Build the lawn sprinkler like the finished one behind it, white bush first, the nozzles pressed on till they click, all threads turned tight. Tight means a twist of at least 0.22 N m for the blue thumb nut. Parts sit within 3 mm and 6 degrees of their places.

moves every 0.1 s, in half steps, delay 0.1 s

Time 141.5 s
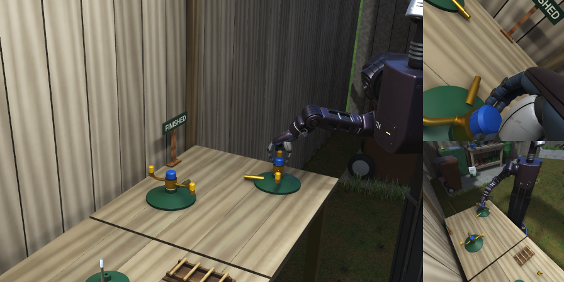C522 R565690669500600500407500538033t512518604i520563605m506563605r492533552l482534547e652655672

R500500500500386500500
R500500500498386499500t500498500r500500501l501500501e449356600
R497498501498394499500e434394569
R496498500500398500500e442468528
R496498498499396502500e440512506
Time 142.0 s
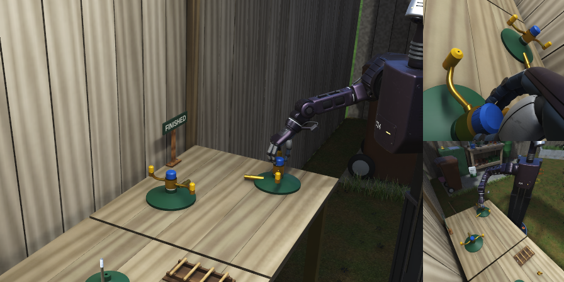C522 R565690670501600500413501451034t512517604i520563605m506564605r492533552l482534547e646626694

R498498495497384501500r500500501
R499498497497392501500t501502500i500499500r500500503l500499502e407478516
R497498501500434500500t501507499i500497499m500497499r500500502
R498498499500490500500t500501500i500499500m500499500r500500502
R502500496500556500500t500507499i500496500m500496500r500501500
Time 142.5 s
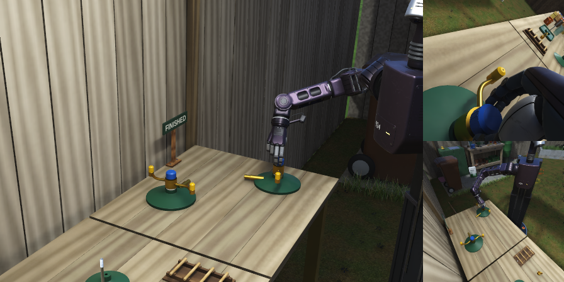C522 R564690670500600500479500402032t513518604i520562605m506563605r492533555l482533549e628624697

R505500496500602500500t501513497i500493499m499494499r500500498l500500498e591526483
R505498496502620501500t502517496i499492499m499492498l501500498e603542469
R503498495502622501500i499493498m500494498r500500498e593556457
R501498494500622500500i499491498m500492497r500500498l501501498
R499498493500622500500t504512497i499492498m500494498r500500498e557602419
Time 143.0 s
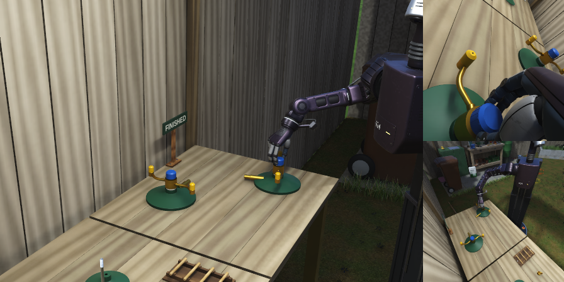C522 R565690670501600500417501445027t510521604i520561605m505560605r492533553l483533548e647632691

R498498495501624503500t504510498i499494499m500495499r500500498l500500498
R498496495501616503500t503507499i500496500m500497500l500500499e501612401
R497496494501578503500t501502500i500499500m500499500r500500501l500500501e488560446
R496496495502538501500t500499500i500501500m500501500
Rt500497500i500503500m500503500
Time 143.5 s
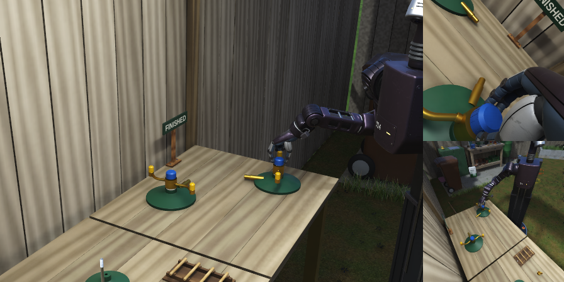C522 R565690669500600500407500536028t510520604i520561605m505561605r492533551l482533546e653655671

R499498497500502500500i500503500
Ri500501500m500501500
Rt501498500
Rt502498500r500500502l500500501
R498500499500474500500t502498500
R498500499500436500500m500501500l500499502
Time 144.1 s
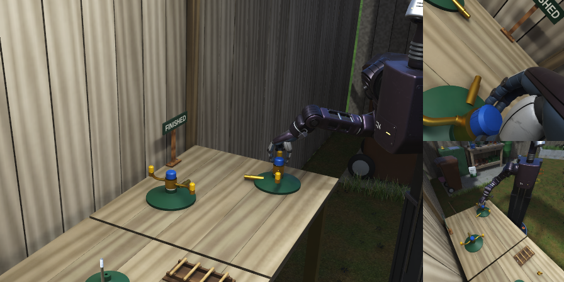C522 R565690669500600500408500540034t510516604i520563605m505563605r492533553l482533547e652656671

R500500500500408500500t501499500i500501500r500500501l500500501
R500498500500398500500t501501500i500499500m500499500r500500501l500500502
R498498499499420502500t501503500i500498500e474410566
R496498498499456502500t501509499i500495499m500495499r500501499l501500500e484464526
R497498496500510500500t501503500i500498500m500498500r500500501l501500500e510534478
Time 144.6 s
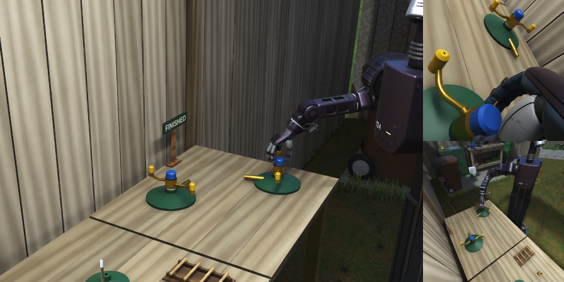C522 R565690670500600500404500473034t512516604i520563605m505563605r492533555l482533550e651634689

R500498496500560500500t501509499i499495500m500495499r500500499l500500499e526582439
R500500496500592500500t501515497i499493499m500493498r500500497l500500498
R498500495500604500500t502516496i499492498r500500498e502600415
R497498496500582500500t501506498i500497499m500496499r499500500l501500500
R496498498502546501500t501498500i500501500m500501500r500500502l500500501
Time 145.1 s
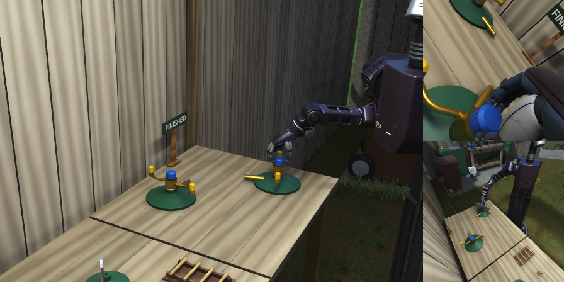C522 R565690669500600500402500520027t512521604i520560605m505561605r492534553l482533548e654651675

R498498499502516501500t501496500i500504500m500503500
R499498497500504500500t501497500l500500501
hold
R498500499501500498500
Rt500499500r500500501
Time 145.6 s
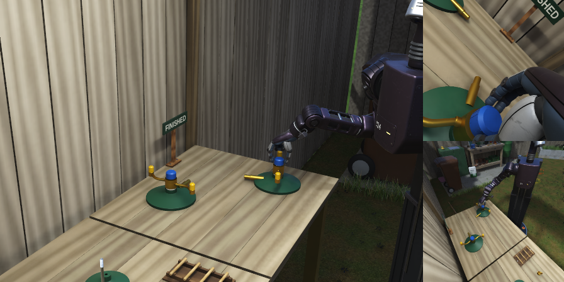C522 R564689669500600500408500540035t512516604i520563605m505563605r492534554l482533549e652656670

R499500497
R499500497500488500500
R501500498500446500500l500500501
R503502499500402500500
R502500501500384500500
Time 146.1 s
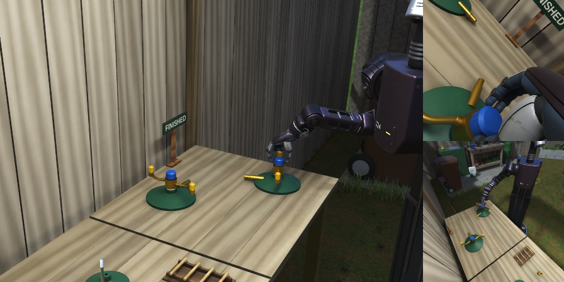C522 R564690669500600500404500526036t512515604i520564605m505564605r492534555l482533550e653652674

R500498500498384499500e452362599
R496498498498390499500e438406565
R494498499499394502500e441478525
R496498498499390502500e434510508
R497498496497380501500
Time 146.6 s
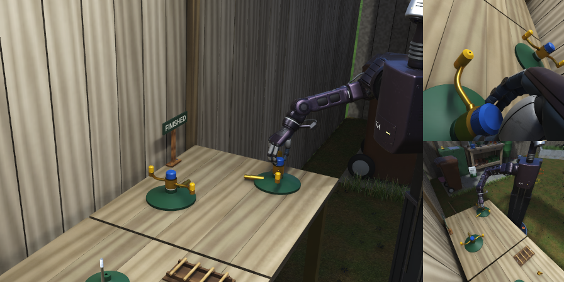C522 R565690670501600501425501434036t512515604i520564605m505564605r492534555l482533550e643628694

R498498499498400499500t501505500i500495500m500495500e411472518
R497498501500442500500
R501498498500480500500i500495500m500495500
Rt500504500i500501500m500501500
Rt501511498i499494499m500495498r500500499l500500499
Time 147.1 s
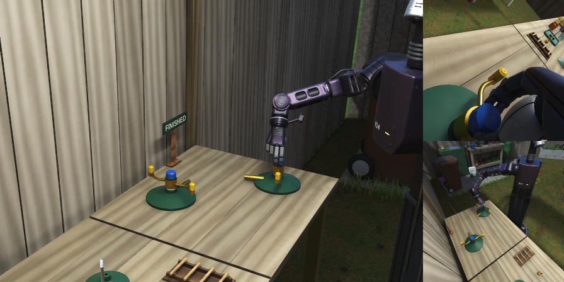C522 R564690670500600500482500402029t513519604i520561606m505560605r492534555l482533550e628625696

Rt502524493i498487497m500488496r500500498l500500498
Rt504532486i498481494m500482493r500500497
R502500496502502501500l501500498
R501500498502516501500t504532486i498481494m499482493r500500498l501500498
R501502498500530500500r500500498
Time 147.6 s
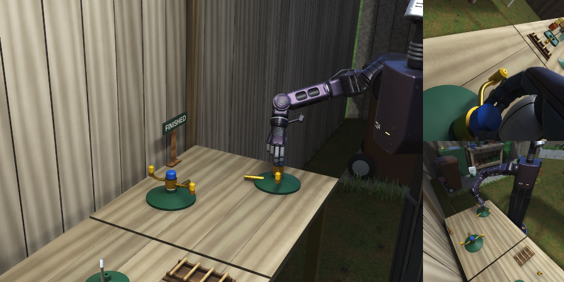C522 R564690670500600500481500402025t512521604i521560605m505559605r492534553l482533548e628625696

R501504498500538500500r500500498l500500498
R502504496500540500500
R501506498501542498500r500500498l500500498
R501506498501542498500e531500496
R501506498500542500500
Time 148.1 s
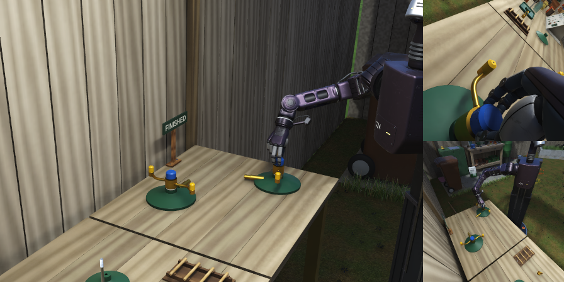C522 R564690670500600500452500412025t511522604i521559605m504559605r492533550l482533546e636628695

R499506497500542500500t506532486r499501498l500501498
R500504496500542500500e536524483
R500504496501542498500e535530480
R500506496501542498500
R500504496501542498500
